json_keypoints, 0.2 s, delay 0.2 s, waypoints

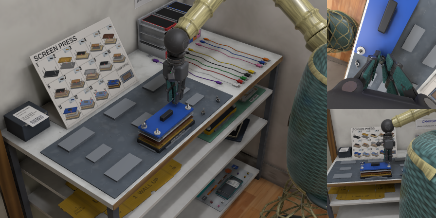R 625 11 108, 0 0 -100, 99 -12 0, 17. Base. Camera 80 1346 1107, 33 -74 -59, -91 -40 0
{"arm": {"points": [624.7, 10.4, 228.3, 606.2, 12.8, 108.3, 643.3, 8.5, 108.3]}, "base": [0.0, 0.0, 0.000]}

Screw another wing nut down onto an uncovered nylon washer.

{"arm": {"points": [624.8, 10.2, 229.0, 614.8, 25.8, 109.0, 635.0, -5.2, 109.0]}, "base": [0.1, 0.0, 0.000]}
